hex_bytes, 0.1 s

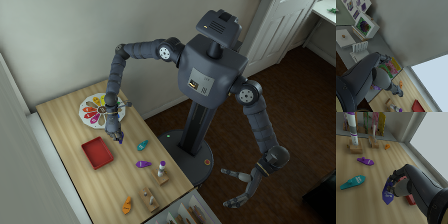R -122 1234 766, 29 95 -10, -12 -6 -99, 7, tips 15 36 125, 24 58 126, 6 57 126, -10 40 63, -21 39 57. L 320 870 352, -89 45 11, -6 -35 94, 96, tips 15 12 123, 21 -106 124, 4 -106 125, -13 -107 122, -28 -104 102. Base. Camera 1317, 10 78 61, 99 -12 0

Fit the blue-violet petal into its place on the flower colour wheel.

7D67CF7DF7C07FE8DDFFF800800800800800800800800800800800800800800800800800800800800800000800800800800800800800800800800800800800800800800800800
